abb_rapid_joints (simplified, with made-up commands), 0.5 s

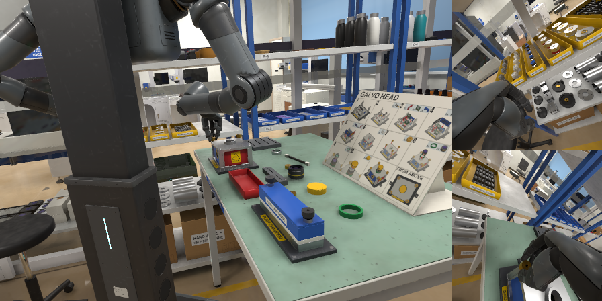R joints -4 32 -55 114 -21 -72 74, 398 -97 108, 0 0 -100, 99 -16 0, 16, tips 17 31 123, 25 63 124, 6 64 124, -13 41 58. L joints -39 49 -24 121 -19 -59 96, 300 375 88, 0 -1 -100, -71 -70 1, 12, tips 16 -32 123, 25 -61 124, 6 -61 125, -13 -40 67. Torso joints 860. Base. Camera -687 -522 377, 91 31 -28, 30 -95 -8
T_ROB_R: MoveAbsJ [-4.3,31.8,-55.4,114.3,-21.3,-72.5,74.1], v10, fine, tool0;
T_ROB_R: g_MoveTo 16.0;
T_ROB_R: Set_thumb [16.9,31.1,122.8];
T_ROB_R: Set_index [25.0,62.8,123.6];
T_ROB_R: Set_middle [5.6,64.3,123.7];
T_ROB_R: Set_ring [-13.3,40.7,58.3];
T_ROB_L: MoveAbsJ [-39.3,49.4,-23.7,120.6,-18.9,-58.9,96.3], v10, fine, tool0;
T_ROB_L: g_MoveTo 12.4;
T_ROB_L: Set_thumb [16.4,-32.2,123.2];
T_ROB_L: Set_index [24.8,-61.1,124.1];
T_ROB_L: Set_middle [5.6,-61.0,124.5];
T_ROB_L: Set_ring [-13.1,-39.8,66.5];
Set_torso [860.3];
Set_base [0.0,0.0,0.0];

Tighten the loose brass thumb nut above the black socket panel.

T_ROB_R: MoveAbsJ [-5.1,10.6,-50.2,101.7,-33.3,-96.5,97.9], v200, fine, tool0;
T_ROB_R: g_MoveTo 2.5;
T_ROB_R: Set_thumb [18.0,39.5,121.0];
T_ROB_R: Set_index [24.9,60.1,123.2];
T_ROB_R: Set_middle [5.6,60.1,123.1];
T_ROB_R: Set_ring [-13.4,42.6,56.2];
T_ROB_L: MoveAbsJ [-39.3,49.3,-23.8,120.6,-19.1,-59.0,96.3], v10, fine, tool0;
T_ROB_L: Set_thumb [16.4,-32.3,123.2];
T_ROB_L: Set_index [24.6,-61.2,124.1];
T_ROB_L: Set_middle [5.6,-61.1,124.5];
T_ROB_L: Set_ring [-13.2,-39.8,66.6];
